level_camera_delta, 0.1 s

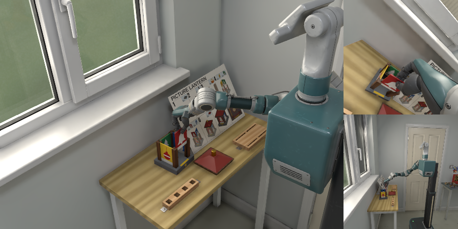R -10 998 1327, -7 100 4, -77 -8 63, 0, tips 15 38 123, 24 52 125, 7 51 125, -10 43 56, -22 42 51. Base. Camera 1192, -3 57 82, 100 5 0

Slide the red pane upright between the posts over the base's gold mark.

R500526501500500501501t502514494i498493497m499493496r500500500l500500500
